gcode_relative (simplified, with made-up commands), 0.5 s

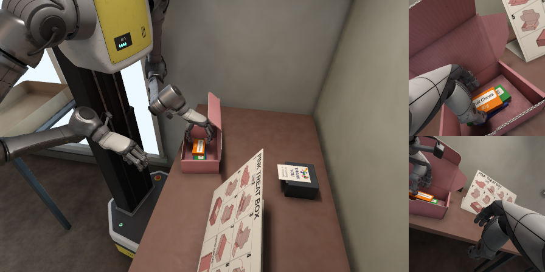R 198 -189 917, 27 9 -96, 96 -4 27, 60, tips 12 13 134, 25 89 136, 7 89 135, -11 89 132. L 326 66 865, 6 -11 -99, -93 -37 -2, 63, tips 12 -11 134, 25 -90 136, 7 -90 135, -11 -91 132. Base. Camera 686 -618 1551, -33 68 -65, 90 43 -1

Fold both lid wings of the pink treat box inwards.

T1 G91 G1 X-0.3 Y-0.2 Z0.0 A0.0 B0.0 C0.0 S60.1
T2 G91 G1 X-26.6 Y-12.0 Z25.0 A0.0 B0.0 C0.0 S45.9
T2 M100 (thumb) 0.8 -10.2 0.0
T2 M100 (index) -1.0 7.4 -0.8
T2 M100 (middle) -0.1 4.9 0.1
T2 M100 (ring) 0.0 5.1 0.0
